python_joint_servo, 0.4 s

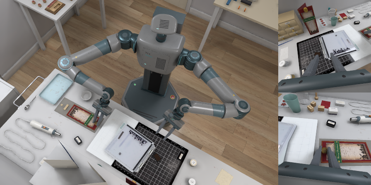R joints 82 48 -98 128 -138 88 100, 605 -255 30, 55 -16 -82, -27 -96 0, 24. L joints 92 58 -84 134 -114 71 54, 584 201 184, 56 -27 -79, -44 -90 0, 51. Torso joints 606. Base. Camera 1116 172 1676, -45 -12 -88, -34 94 4
right.servo_j([1.429, 0.845, -1.704, 2.237, -2.403, 1.535, 1.741])
right.gripper.move(0.024)
left.servo_j([1.613, 1.015, -1.461, 2.334, -1.982, 1.243, 0.939])
left.gripper.move(0.051)
torso.move(0.606)
base.move(0.000, 0.000, 0.000)

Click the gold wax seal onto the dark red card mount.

right.servo_j([1.404, 0.840, -1.713, 2.225, -2.432, 1.523, 1.747])
right.gripper.move(0.014)
left.servo_j([1.612, 1.014, -1.461, 2.331, -1.982, 1.242, 0.938])
